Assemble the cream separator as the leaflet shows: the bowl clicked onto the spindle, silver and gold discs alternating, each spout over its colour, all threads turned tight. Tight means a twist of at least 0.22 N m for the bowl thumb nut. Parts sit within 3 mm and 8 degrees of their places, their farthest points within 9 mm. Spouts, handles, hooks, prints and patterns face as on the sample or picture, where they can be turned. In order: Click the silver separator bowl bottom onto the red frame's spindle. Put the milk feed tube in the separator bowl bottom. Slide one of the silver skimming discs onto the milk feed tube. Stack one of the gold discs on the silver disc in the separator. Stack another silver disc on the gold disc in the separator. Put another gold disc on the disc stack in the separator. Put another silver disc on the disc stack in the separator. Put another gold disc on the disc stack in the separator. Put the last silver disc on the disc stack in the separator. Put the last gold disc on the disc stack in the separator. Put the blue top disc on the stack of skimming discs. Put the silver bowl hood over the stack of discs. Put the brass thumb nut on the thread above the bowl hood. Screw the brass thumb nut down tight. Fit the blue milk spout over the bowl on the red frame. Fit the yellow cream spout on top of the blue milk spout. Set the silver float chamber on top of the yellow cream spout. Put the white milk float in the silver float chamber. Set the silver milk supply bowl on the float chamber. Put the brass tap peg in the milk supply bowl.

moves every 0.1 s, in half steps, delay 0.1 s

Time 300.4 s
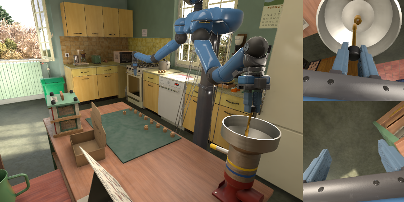C520 R451598775500600500514500401094e510544721 L594560403502598479600500510022e586541486

hold
L500498502
hold
L500502500
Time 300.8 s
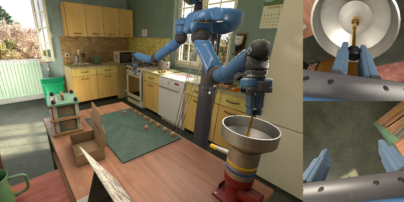C520 R451599775500600500514500401094e510544721 L595561403502598480599500510022e588540486

L502512500
L504522501
L504528501
L502526500
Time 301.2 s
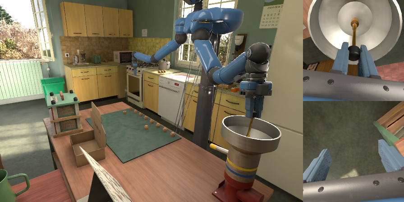C520 R451598775500600500514500401094e510544721 L596565403502598480599500510022e588542486

L500516500
hold
hold
hold
L500506500
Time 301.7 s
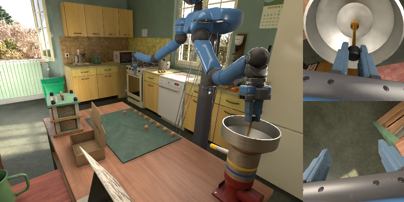C520 R451599775500600500514500401094e510544721 L596568403502598480599500510022e588543488

L500512500500500500518
L500510500
hold
hold
